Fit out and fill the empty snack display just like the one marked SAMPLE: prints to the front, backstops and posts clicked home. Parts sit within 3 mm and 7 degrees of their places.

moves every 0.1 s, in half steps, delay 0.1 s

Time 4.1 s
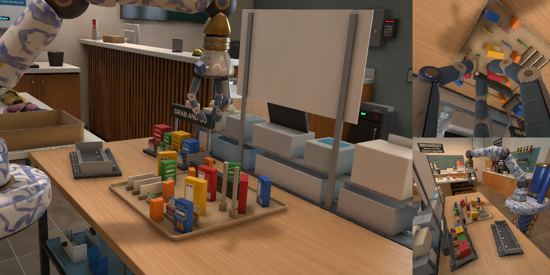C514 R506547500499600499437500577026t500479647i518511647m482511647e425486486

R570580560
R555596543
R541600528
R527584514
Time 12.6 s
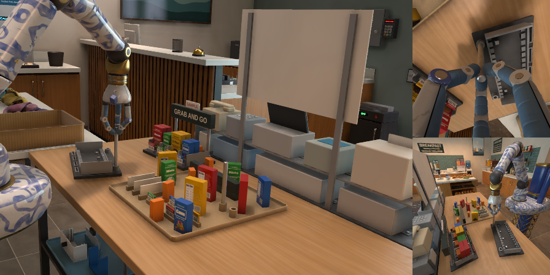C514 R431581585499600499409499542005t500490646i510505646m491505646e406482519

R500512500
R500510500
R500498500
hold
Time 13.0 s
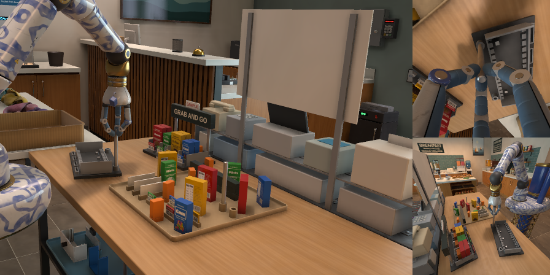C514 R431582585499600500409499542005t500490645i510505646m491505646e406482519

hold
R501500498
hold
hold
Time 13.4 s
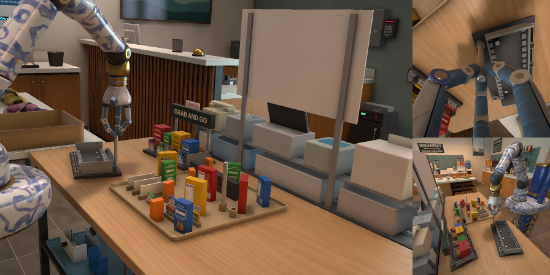C514 R431582585499600499409499542005t500490645i510505646m491505646e406482519

R500506500
R500512500
R500516500
R500522500
Rm530483475
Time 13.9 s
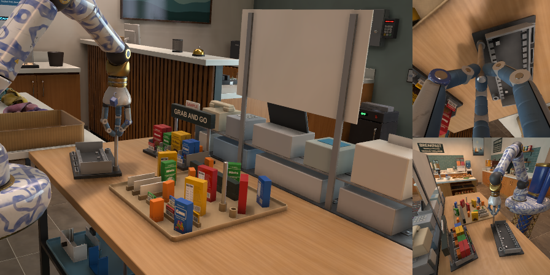C514 R431583585499600500409499542005t500490645i510505646m491505646e406482520

R500516500
R500508500
R500498500
R500498500
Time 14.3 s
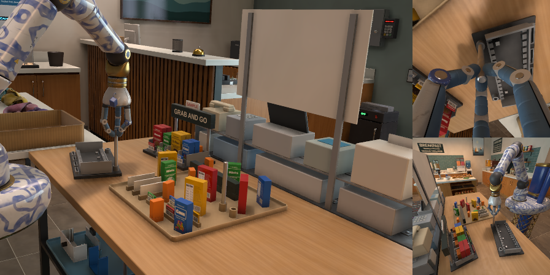C514 R431583585499600500409499542005t500490645i510505646m491505646e406482519

hold
hold
R502496501
R502494501
hold
hold
R500500500
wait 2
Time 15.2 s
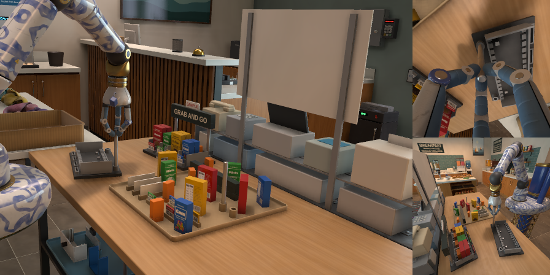C514 R431583585499600499409499542005t500490645i510505646m491505646e406482519

hold
Rt500514492i480488487m520489487
Rt500503499i496498498m504498498
Rt500499500i501500500m499500500
Rt500499500i501501500m499501500
Rt500498499i501501499m499501499
Rt500498499i501501499m498501499
Rt500493500i505503500m494503500
Ri506504500
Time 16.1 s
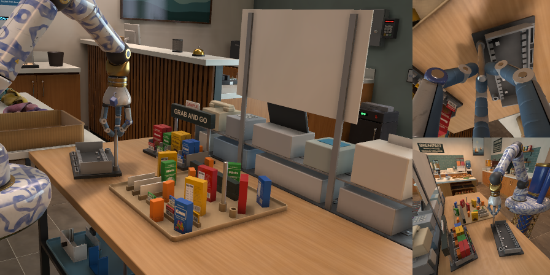C514 R431583585499600500409499542012t500486645i513507646m488507646e406482519

Ri504502500
Rt500498501
hold
hold
R501470498
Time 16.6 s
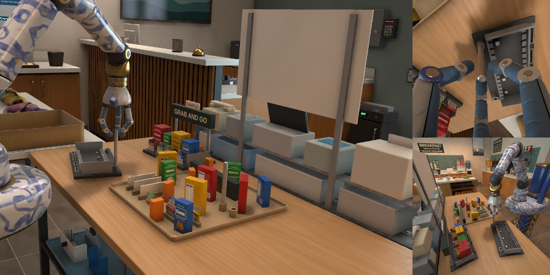C514 R431583585499600500409499542024t500480647i517510646m483510646e406482519

R507440493500502500500
R527434468500512500500
R552448439500524500500
R570470417500534500500
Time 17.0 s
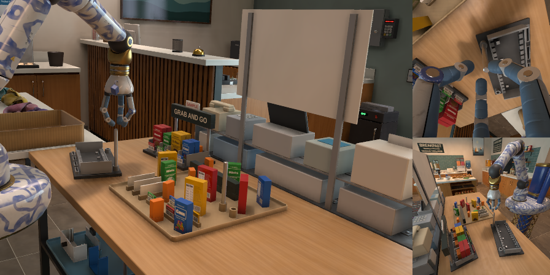C514 R434573582499600500411499545024t500480647i517510646m483510646e404479515

R576490404500538500500
R578510401498540499500
R576526404498538499500
R566554419498532499500
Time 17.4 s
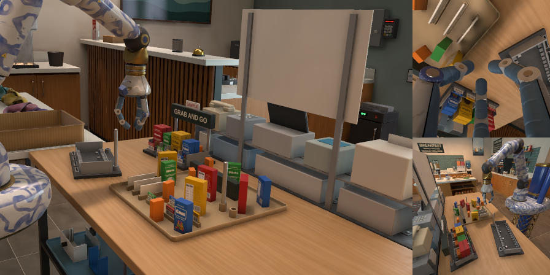C514 R451571560499600500428499570024t500480647i517510646m483510646e403475506

R554582433498526499500
R536602452498518499500
R519604472499510497500
R508588488499504497500
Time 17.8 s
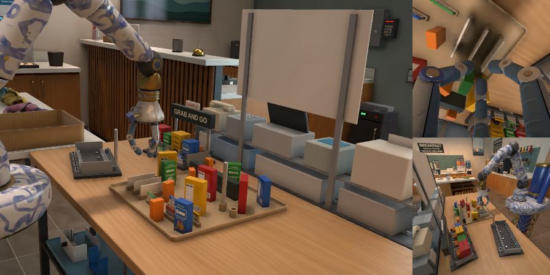C514 R461589548499600500441499581024t500480647i517510646m483510646e411479504

R502562497
R499530502
R497510501
hold
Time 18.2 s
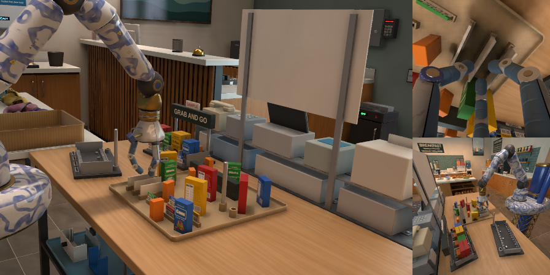C514 R462600547500600500442500581024t500480647i517510646m483510646e417483507

hold
Rt500501500i499500500
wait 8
R502518501
R501536503
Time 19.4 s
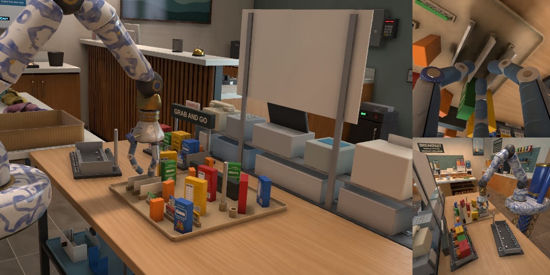C514 R461600547500600500442500581023t500481647i517510646m483510646e417483507

R501536503
R500526500
hold
R498504499
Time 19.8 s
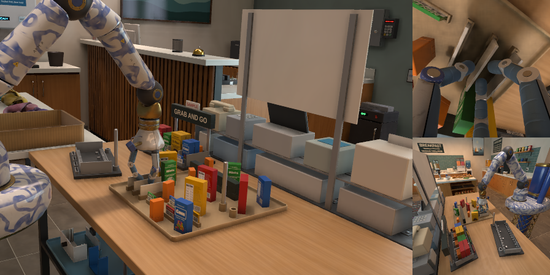C514 R462607547500600500442500581023t500481647i517510646m483510646e420487510

hold
R500500500
Rt500503500i498499500m502499500
Rt500505500i496498500m504498500
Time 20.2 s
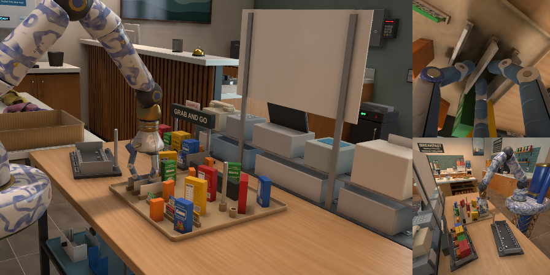C514 R461607547500600500442500581023t500481647i517510646m483510646e420487510

Rt500505500
Rt500505500i496498500m504498500
Rt500505500i496498500m504497500
Rt500505500i496498500m504497500
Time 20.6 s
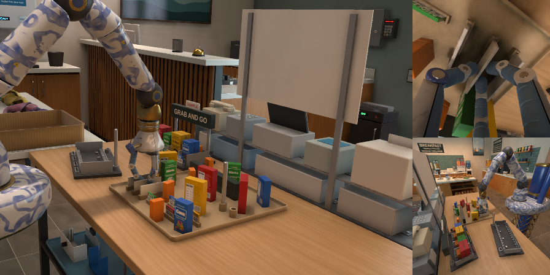C514 R462607547500600500442500581015t500486647i513508646m486508647e420487510

Rt500505500i496497500m504497500
Rt500500499i500499500m505497500
Rt500499499m506497499
Rm506496499
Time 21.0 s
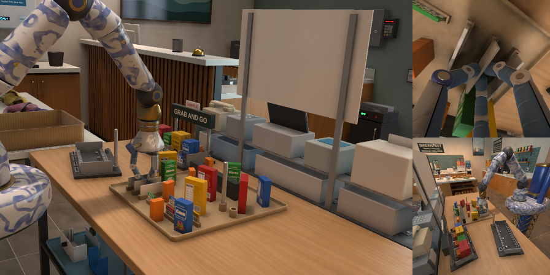C514 R462607547500600500442500581008t500489648i510507647m490506648e420487510

Rt500508497i493495496m507495496
Rt500519490i481489487m517489487
Rt500527484i472484478m526483477
Rt500527482i473483476m527481474
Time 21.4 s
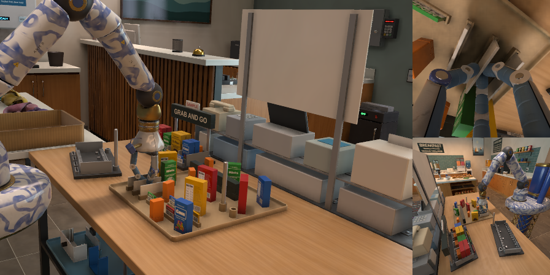C514 R462607547500600500442500581003t500489647i509505646m494505647e420487510

Ri474483478
hold
Rt500525483i475482478m526481475
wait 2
R500470500
R499438502
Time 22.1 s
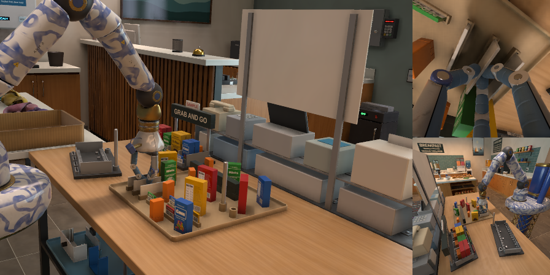C514 R462607547500600500442500581000t500491646i506505644m495505646e420487510

R495404504i476482478m525480475
R490386510500502500500i474483477
R478378521500504500500
R464384531501506503500
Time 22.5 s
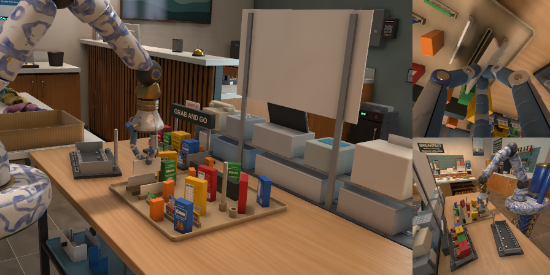C514 R461593548501600500442500581000t500491646i506505644m495505646e411479505

R445396547501508503500m528482474
R429414560499510502500
R413440573499512502500
R403464581501516503500
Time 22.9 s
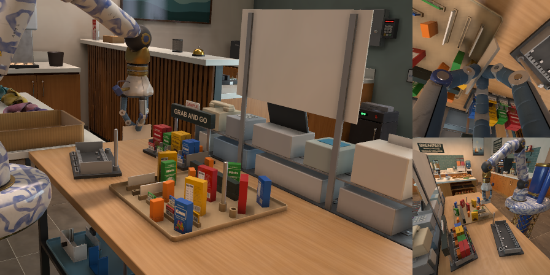C514 R452570555501600501446500584000t500491646i506505644m495505646e399473503

R400486582502516501500
R399498583502516501500
R403510581502516501500
R408526577502514501500
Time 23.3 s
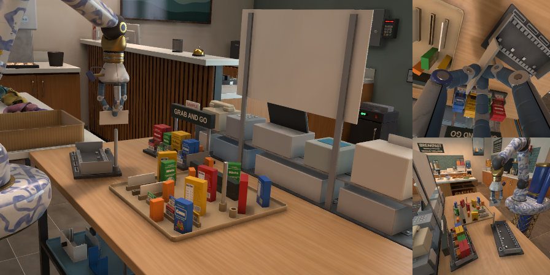C514 R429563574501600501457499590000t500491646i506505644m495505646e393472507

R433564556502510501500
R457602534502506501500
R480620515
R491618506502502501500
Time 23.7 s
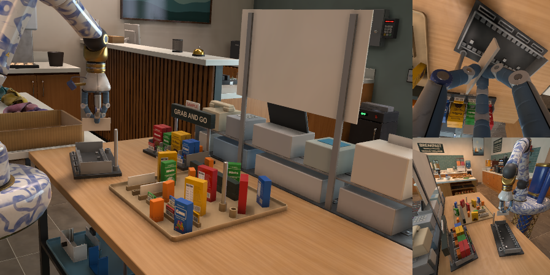C514 R415576587501600501465499594000t500491646i506505644m496505646e394476517

R498594499
R499562497
R501532496
R501512498
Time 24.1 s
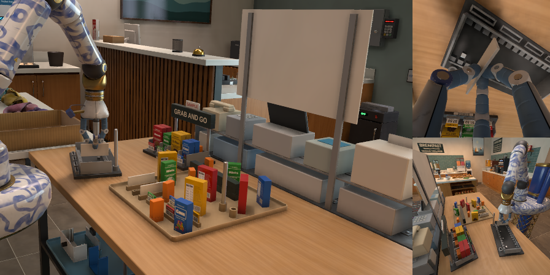C514 R413594588500600501466499594000t500491646i506505644m496505646e399482526

hold
hold
hold
R500504500498500499500
R500508500498502496500
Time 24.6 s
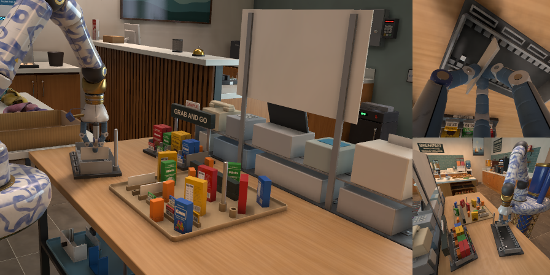C514 R413597587500600502465498594000t500491646i506505644m496505646e399483526

R499510502498502496500
R498510499498500496500
R498510499
R498508499
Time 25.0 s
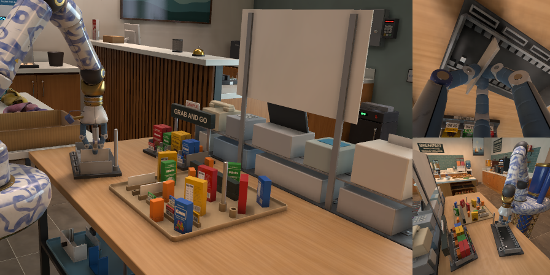C514 R413599588502600501466500594000t500491646i506505644m496505646e399484528

R498506499
R498506499
R500504500
R500504500
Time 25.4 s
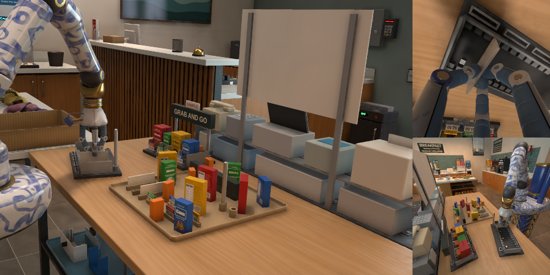C514 R413601587503600500466501594000t500491646i506505644m496505646e399484529

R501504498
hold
R500504500
R500504500
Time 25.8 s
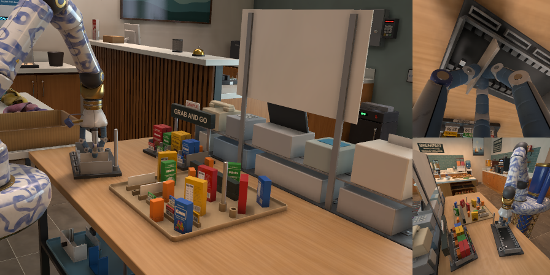C514 R413602587503600500466501594000t500491646i506505644m496505646e399485529

R500504500
R500506500
R500508500
R500510500
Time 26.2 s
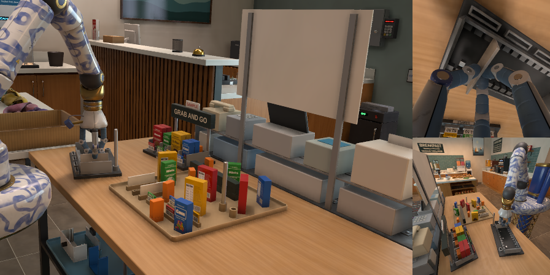C514 R413603587503600500466501594000t500491646i506505644m496505646e399485530

R501510498
R501510498
hold
hold
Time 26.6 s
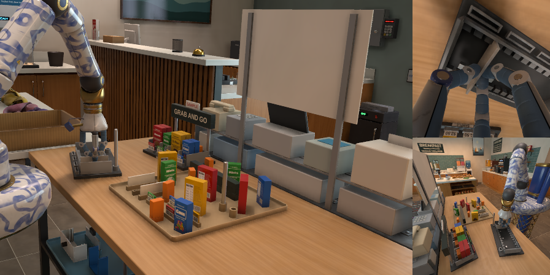C514 R413605587503600500466501594000t500491646i506505644m496505646e400486531

Rt500519489i479487484m521485482
Rt500507497i492495496m508494495
Rt500499500i501500500m499500500
Rt500499500i501501500m499500500
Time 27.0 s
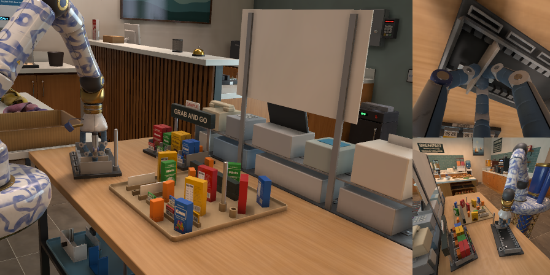C514 R413605587503600500466501594000t500491646i506505645m495505646e400486531

Rt500499499i501501499m499501499
Rt500498499i502501499m499501499
Rt500495499i505502500m494503499
Rt500493500i506502501m492503500
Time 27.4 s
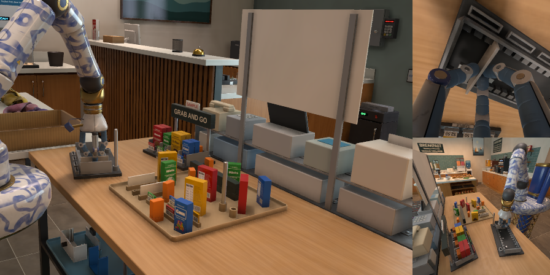C514 R413605587503600500466501594005t500488646i508507645m493507646e400486531

Rt500495501i506502502
Rm495501501
hold
hold
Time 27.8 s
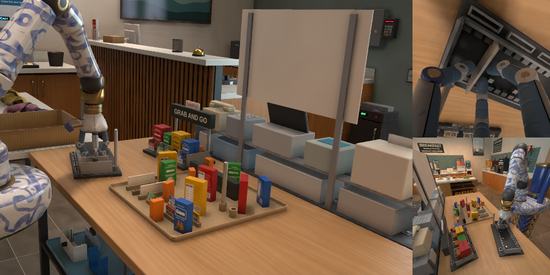C514 R413605587503600500466501594019t500482647i514509646m486509646e400486531

R500470500
R500436500500502500500
R505402496500504500500
R511384488499508502500
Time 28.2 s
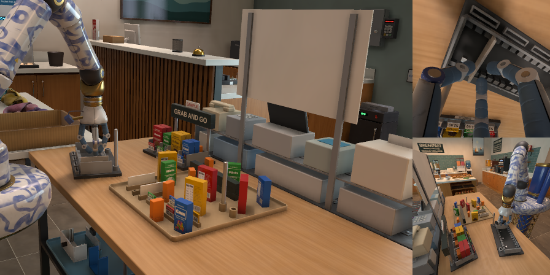C514 R413597587503600501467500594020t500482647i515509646m485509646e398483528

R529382469499518502500
R548398448499530502500
R569438424499544502500
R581476408499554502500
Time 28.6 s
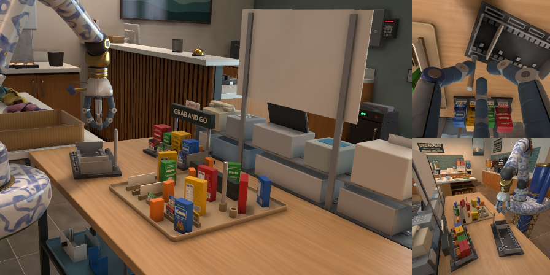C514 R421574579502600500483500599020t500482647i515509646m485509646e393475514

R588496400499558502500
R589500399499558502500
R590502397499558502500
R589504399499558502500
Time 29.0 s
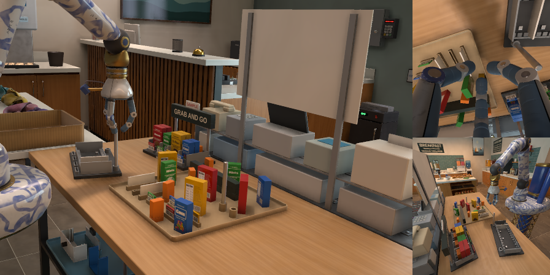C514 R439573558501600500525500597020t500482647i515509646m485509646e393472505

R588512400498558499500
R586524404498556499500
R582544406498554499500
R576564411498550499500
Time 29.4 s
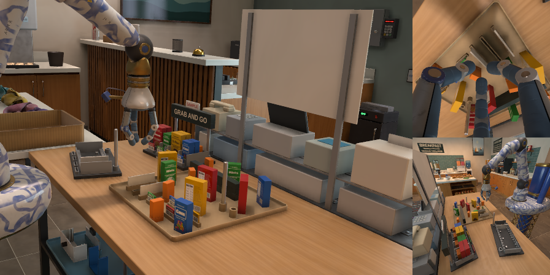C514 R457577537500600500562500578020t500482647i515509646m485509646e398472501

R557586432498538499500
R540600452498526499500
R521590476499514497500
R507566490
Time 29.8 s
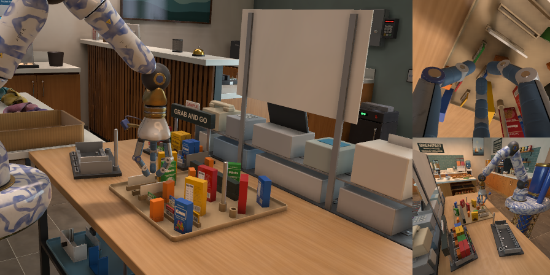C514 R468593525499600500579501561020t500482647i515509646m485509646e411478502

R498534499501500498500
hold
hold
hold
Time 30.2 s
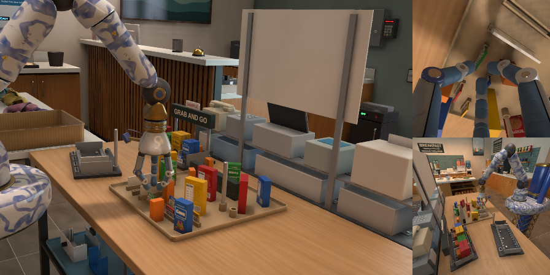C514 R469602523500600500581500559020t500482647i515509646m485509646e416482504

hold
R499518502500502500500
R498536503
R499538502
R500526500
